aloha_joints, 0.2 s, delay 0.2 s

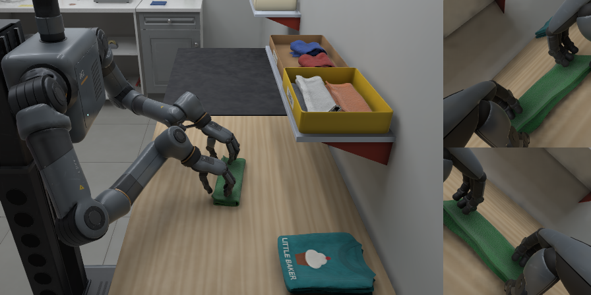R joints 19 38 -60 121 -8 -78 72, 481 -59 37, 13 0 -99, 99 2 13, 33, tips 17 22 124, 26 71 125, 6 72 125, -15 72 121. L joints 5 36 -40 122 5 -63 38, 501 107 38, 12 -4 -99, -95 29 -12, 33, tips 17 -22 123, 26 -72 125, 6 -72 124, -15 -72 121. Torso joints 680. Base. Camera 477 -1061 782, 1 86 -51, 100 -1 0
[0.083, 0.631, -0.695, 2.133, 0.087, -1.099, 0.666, 0.34, 0.017, -0.022, 0.123, 0.026, -0.072, 0.125, 0.006, -0.072, 0.124, -0.015, -0.072, 0.121, 0.326, 0.669, -1.054, 2.106, -0.133, -1.365, 1.264, 0.34, 0.017, 0.022, 0.124, 0.026, 0.071, 0.125, 0.006, 0.072, 0.125, -0.015, 0.072, 0.121, 0.680, 0.000, 0.000, 0.000]

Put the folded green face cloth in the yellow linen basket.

[0.074, 0.624, -0.703, 2.110, 0.070, -1.073, 0.668, 0.37, 0.017, -0.020, 0.123, 0.026, -0.072, 0.125, 0.006, -0.073, 0.124, -0.015, -0.073, 0.121, 0.317, 0.665, -1.061, 2.083, -0.149, -1.341, 1.273, 0.38, 0.017, 0.020, 0.124, 0.026, 0.073, 0.125, 0.006, 0.073, 0.125, -0.015, 0.073, 0.121, 0.680, 0.000, 0.000, 0.000]
